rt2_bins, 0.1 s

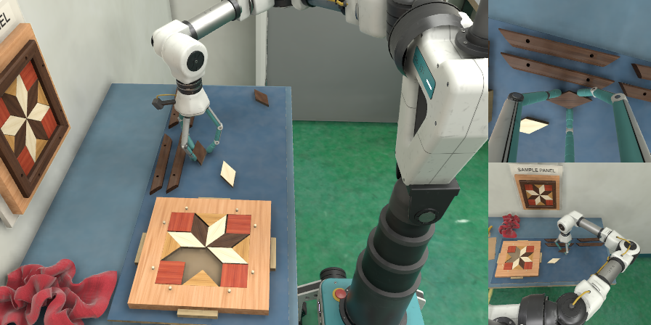R 510 -222 22, 0 0 -100, -29 -96 0, 40, tips 0 -27 198, 22 12 199, -23 14 199. Base. Camera 336 621 799, 4 -72 -70, -100 -4 -2

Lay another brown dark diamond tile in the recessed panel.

0 128 129 135 128 128 128 218 128 128 128 128 128 128 128 128 128 128 128 128
